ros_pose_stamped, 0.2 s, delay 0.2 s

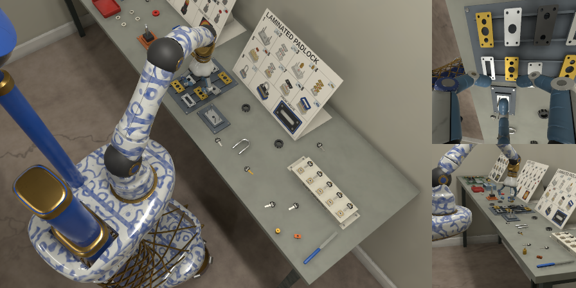R 515 93 80, -14 5 -99, 67 -73 -13, 46, tips 0 -31 133, 27 15 133, -27 15 133. Base. Camera -172 -545 1285, 38 31 -87, 62 -78 0
pose: {position: {x: 0.5155, y: 0.0934, z: 0.0797}, orientation: {x: -0.928, y: -0.366, z: 0.056, w: 0.051}}
gripper: {position: 0.0459}
thumb: {thumb_x: 0.0000, thumb_y: -0.0313, thumb_z: 0.1330}
index: {index_x: 0.0268, index_y: 0.0153, index_z: 0.1326}
middle: {middle_x: -0.0267, middle_y: 0.0150, middle_z: 0.1327}
base: {forward: 0.0000, left: 0.0000, turn_left: 0.000}

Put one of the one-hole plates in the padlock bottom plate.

pose: {position: {x: 0.5382, y: 0.1608, z: 0.0796}, orientation: {x: -0.921, y: -0.390, z: 0.008, w: -0.003}}
gripper: {position: 0.0467}
thumb: {thumb_x: 0.0000, thumb_y: -0.0314, thumb_z: 0.1331}
index: {index_x: 0.0267, index_y: 0.0162, index_z: 0.1327}
middle: {middle_x: -0.0274, middle_y: 0.0152, middle_z: 0.1329}
base: {forward: 0.0002, left: 0.0002, turn_left: 0.000}
